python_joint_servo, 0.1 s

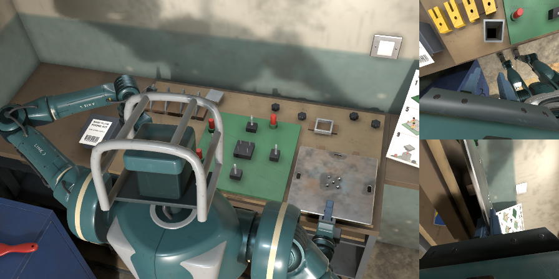R joints -33 49 -20 117 -92 -42 -144, 384 -307 43, 100 0 0, 0 0 100, 6. L joints 121 65 -112 123 -76 89 25, 366 265 221, -1 0 -100, -51 -86 0, 38. Torso joints 487. Base. Camera -429 -300 1280, 60 26 -76, 30 -95 -9
right.servo_j([-0.575, 0.851, -0.342, 2.048, -1.599, -0.732, -2.519])
right.gripper.move(0.006)
left.servo_j([2.107, 1.137, -1.949, 2.153, -1.322, 1.550, 0.433])
left.gripper.move(0.038)
torso.move(0.487)
base.move(0.000, 0.000, 0.000)

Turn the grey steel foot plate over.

right.servo_j([-0.595, 0.854, -0.337, 2.066, -1.597, -0.741, -2.527])
right.gripper.move(0.000)
left.servo_j([2.108, 1.141, -1.949, 2.157, -1.324, 1.549, 0.434])
